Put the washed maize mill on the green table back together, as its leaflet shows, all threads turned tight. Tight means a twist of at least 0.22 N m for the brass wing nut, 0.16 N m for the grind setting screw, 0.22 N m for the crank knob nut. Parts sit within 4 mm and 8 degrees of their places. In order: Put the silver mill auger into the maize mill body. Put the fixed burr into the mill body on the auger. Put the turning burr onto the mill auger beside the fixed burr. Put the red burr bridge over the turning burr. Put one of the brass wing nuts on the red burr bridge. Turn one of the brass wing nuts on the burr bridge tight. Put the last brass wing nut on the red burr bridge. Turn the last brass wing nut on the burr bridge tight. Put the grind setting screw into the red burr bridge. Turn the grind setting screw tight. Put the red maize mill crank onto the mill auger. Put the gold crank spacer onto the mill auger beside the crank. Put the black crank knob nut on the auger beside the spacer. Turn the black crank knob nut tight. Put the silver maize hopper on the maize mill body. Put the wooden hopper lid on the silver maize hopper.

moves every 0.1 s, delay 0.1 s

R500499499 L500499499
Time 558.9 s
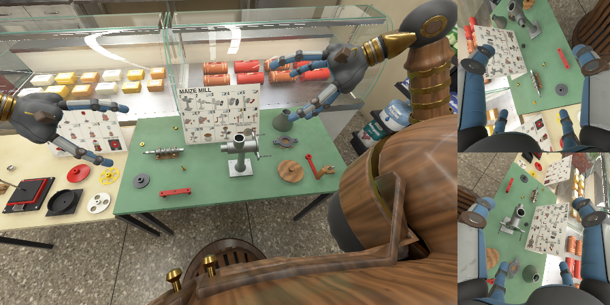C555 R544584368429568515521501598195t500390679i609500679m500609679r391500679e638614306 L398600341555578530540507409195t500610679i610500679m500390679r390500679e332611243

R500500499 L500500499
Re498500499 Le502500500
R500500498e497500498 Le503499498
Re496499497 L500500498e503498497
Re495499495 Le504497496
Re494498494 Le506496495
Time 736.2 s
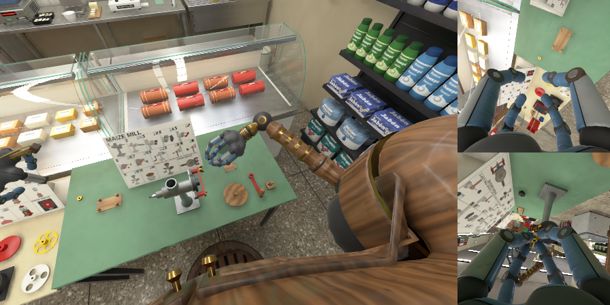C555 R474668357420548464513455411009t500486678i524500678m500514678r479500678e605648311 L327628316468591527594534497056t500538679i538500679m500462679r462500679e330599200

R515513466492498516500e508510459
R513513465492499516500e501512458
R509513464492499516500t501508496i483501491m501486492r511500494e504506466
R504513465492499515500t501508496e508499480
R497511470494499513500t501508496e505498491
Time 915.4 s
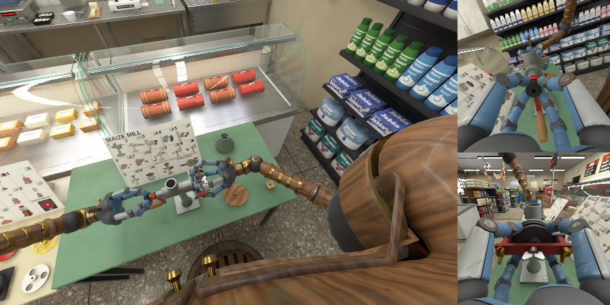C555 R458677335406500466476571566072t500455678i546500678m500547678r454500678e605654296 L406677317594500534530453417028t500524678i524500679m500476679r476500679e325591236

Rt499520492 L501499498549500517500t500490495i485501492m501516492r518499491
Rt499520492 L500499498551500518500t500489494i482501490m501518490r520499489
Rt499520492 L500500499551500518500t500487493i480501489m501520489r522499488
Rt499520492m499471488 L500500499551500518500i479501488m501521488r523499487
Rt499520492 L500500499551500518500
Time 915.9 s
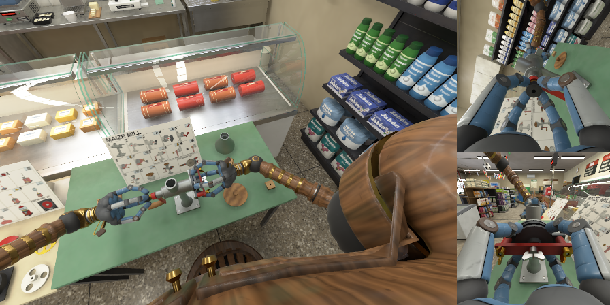C555 R458676335406500466476571566072t500456678i546500678m500547678r454500678e605654296 L407677317594500533530544415027t500524678i523500678m499477678r476501679e329604219

Rt499520492 L501499499551500518500m501521488
Rt499520492 L500499499551500518500e522534475
Rt499520492 L500499499551500518500
Rt499520492 L500500499551500518500
Rt499520492 L500500499551500517500
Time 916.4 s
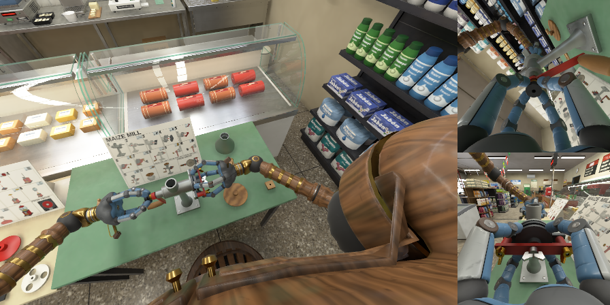C555 R458677335406500466476571566072t500456678i546500678m500547678r454500678e605654296 L407677317594500534502600494027t500524678i523500678m500477678r476501679e339621205

Rt499520492 L500499499551500517500
Rt499520492 L500499499551500518500
Rt499520492 L500499499551500518500e530530491
Rt499520492m498471488 L500499499550500518500
Rt499520492 L500499499551500518500
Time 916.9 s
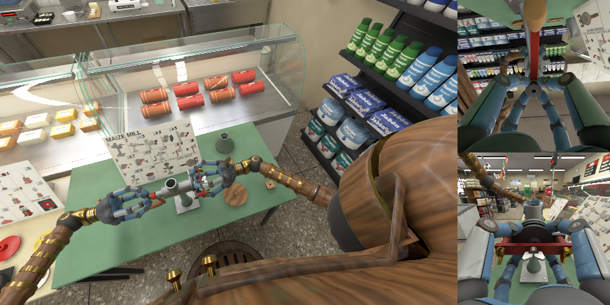C555 R458677336406500466476571566072t500455678i546500678m500547678r454500678e605654296 L406677317594500534472556578027t500524678i523500678m500477678r476501679e354638197

Rt499520492 L501499499551500518500
Rt499520492 L501499499550500517500i479502489m502521489r522498488e529525501
Rt499520492 L500499499549500517500
Rt499520492 L500499499548500517500
Rt499520492 L501499499548501517500e526519508
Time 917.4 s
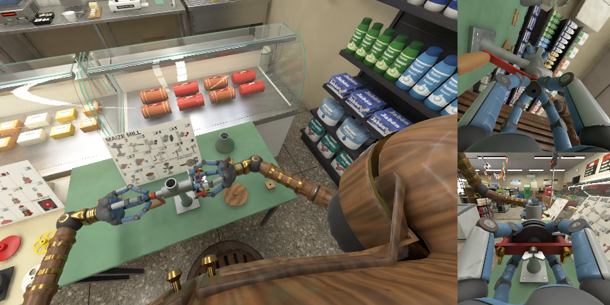C555 R458676336406500466476571566072t500455678i546500678m500547678r454500678e605654296 L406677317594500534469458585027t500524678i524500679m500477679r477500679e370651196

Rt499520492 L500499499547501517500e521515508
Rt499520492 L500499500546500516500e509507504
Rt499520492 L501499499545500516500e501501502
Rt499520492 L501499499544500516500e499500502
Rt499520492 L500499499544501515500e499500502
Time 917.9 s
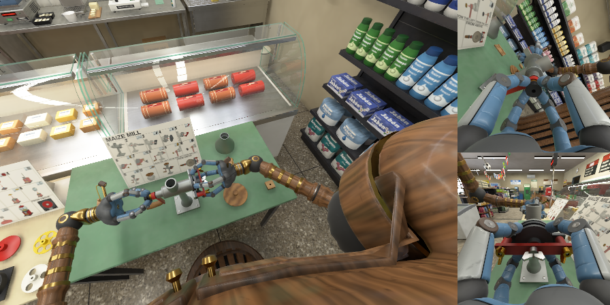C555 R458676336406500466476571566072t500456678i546500678m500547678r454500678e604654296 L406677317594500534494402517027t500524678i524500679m501477679r477500679e379657198

Rt499520492 L500499499545501515500e499500503
Rt499520492 L501499499545500516500e499500501
Rt499520492r528500489 L501499499544500516500e499499501
Rt499520492r529500488 L501499499544500516500e499500502
Rt499520492 L500499499534500512500e499500502
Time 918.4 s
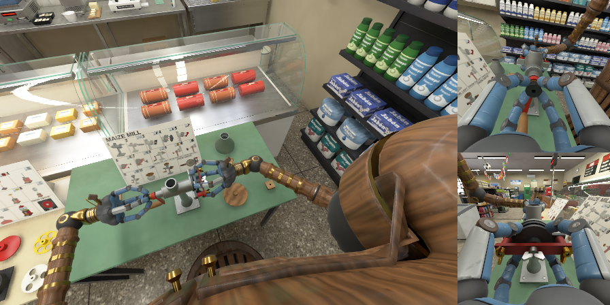C555 R458676336406500466476571566072t500455678i546500678m500547678r454500678e605654296 L407677317594500534523426437027t500524678i524500679m501477679r477500679e379657198

Rt499520492 L500499499516500505500
Rt499520492
Rt499520492r528500489
Rt499520492
Rt499520492r529500488
Rt499520492 Li479500488m500521488r522500488
Rt499520492
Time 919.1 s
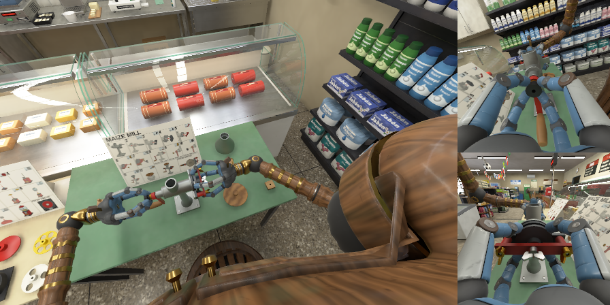C555 R458677336406500466476571566072t500455678i546500678m500547678r454500678e604654296 L407677317594500534530451418027t500524678i524500678m500477679r477500679e379658198

Rt499520492
Rt499520492
Rt499520492
Rt499520492
Rt499520492 Lt500490495i484500492m500516492r517500492
Rt499520492 Lt500497498i494500497m500506497r506500497
Rt499520492 Lt500501500i501500500m500499500r499500500
Rt499520492r528500489 Lt500501500i501500500m500499500
Rt499520492 Lt500502500i502500500m500499500r499500500
Rt499520492r529500488 Lt500502500i502500500m500498500r498500500
Rt499520492 Lt500503499i503500499m500497499r497500499
Rt499520492 Lr497500499
Rt499520492 Lt500501500i503500500m500497500r497500500
Rt499520492 Lt500501501
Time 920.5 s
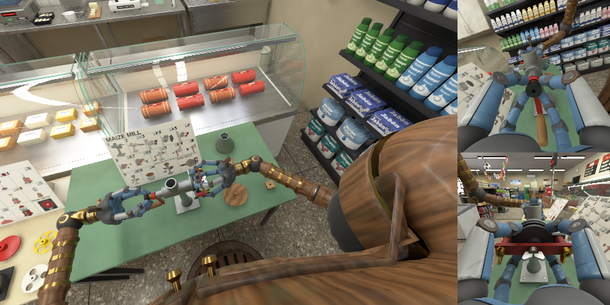C555 R458677336406500466476571566072t500455678i546500678m500547678r454500678e604654296 L406677317594500534530451418037t500529677i528500678m500471678r471500679e379658198

Rt499520492 Lt500501501
Rt499520492
Rt499520492 L500499499497500499500
Rt499520492 L500499499480500493500
Rt499520492 L500500499462500487500
Rt499520492 L500500498453500484500
Rt499520492 L500499499451500482500
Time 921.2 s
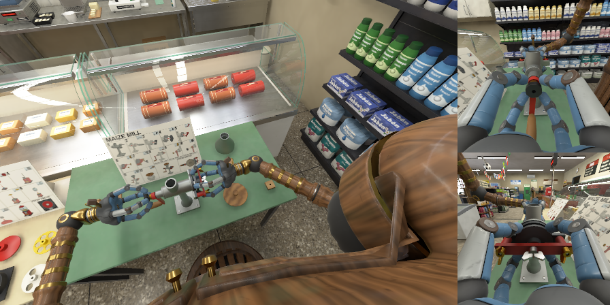C555 R458677336406500466476571566072t500455678i546500678m500547678r454500678e604654296 L406677317594500534523426437039t500529678i530500678m500470679r470500679e374654197

Rt499520492r528500489 L500499499451500482500
Rt499520492i478499492 L500500499451500483500
Rt499520492 L500500499450499482500
Rt499520492r529500488 L500500498449499482500
Rt499520492 L500499498448500482500
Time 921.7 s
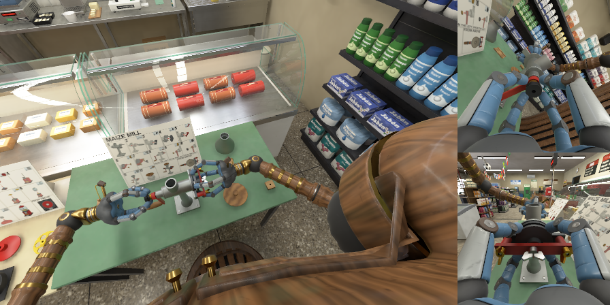C555 R458677336406500466476571566072t500455678i546500678m500547678r454500678e605654296 L407677317594500533490404527039t500529678i530500678m500470679r470500679e358642197

Rt499520492 L501499499448500482500
Rt499520492 L501499499449499482500
Rt499520492r528500489 L500499499449499482500
Rt499520492 L500499499448500482500
Rt499520492r529500488 L500500499448500482500
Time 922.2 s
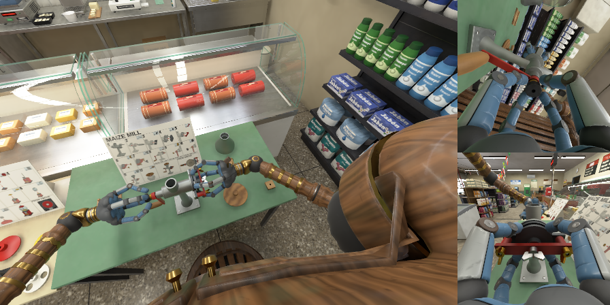C555 R458677336406500466476571566072t500455678i546500678m500547678r454500678e605654296 L407677317594500534467478592039t500529678i530500678m500470679r470500679e343626202

Rt499520492 L500500499448500482500
Rt499520492i478500492 L501499499448500482500
Rt499520492 L501499499449500482500
Rt499520492r528500489 L501499499449500482500e484470530
Rt499520492 L500499499448500482500
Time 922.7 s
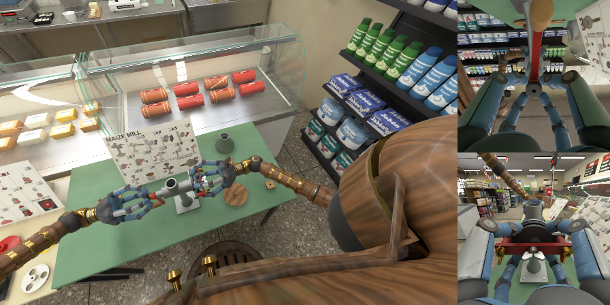C555 R458677336406500466476571566072t500455678i546500678m500547678r454500678e605654296 L407677317594500534478576562039t500529678i530500678m500470679r470500679e331608215

Rt499520492 L500499499448500482500r501500500
Rt499520492 L501500499449500482500t500496500i496500500m500505500r505500500e491472536
Rt499520492 L501500499450500482500
Rt499520492r529499488 L501499500462500486500t500496500i496500500m500505500r506500500
Rt499520492 L501499499483500494500t500496501i496500501m500505500r506500500
